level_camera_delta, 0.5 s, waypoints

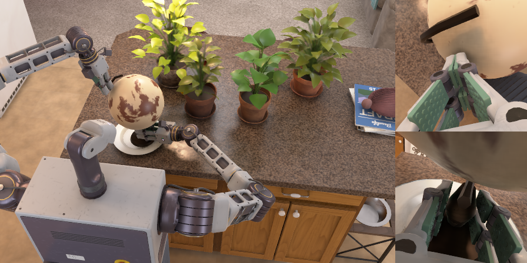R -218 1281 1203, -91 22 34, 35 0 94, 35. L -331 1041 1194, 25 97 6, 85 -18 -49, 0. Camera 1339, 1 73 68, 100 -1 0

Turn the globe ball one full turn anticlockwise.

R500500500501501500465 L504512498500500500501
